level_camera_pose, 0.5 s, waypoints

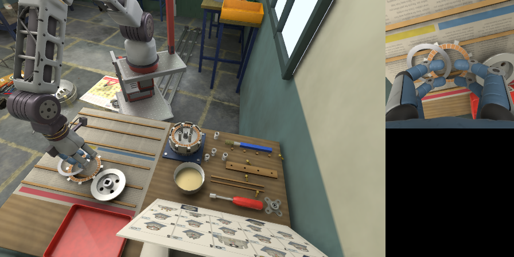R -350 581 318, 5 100 -2, 93 -5 -36, 16, tips 19 -16 130, 18 16 131, -18 16 130, -18 -16 131. Camera 626, 4 77 64, 100 -5 0
R413645330505600498593495464016t500500500i500500500m500500500r500500500

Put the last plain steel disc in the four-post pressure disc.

R411655329504600497594495467016r500499500
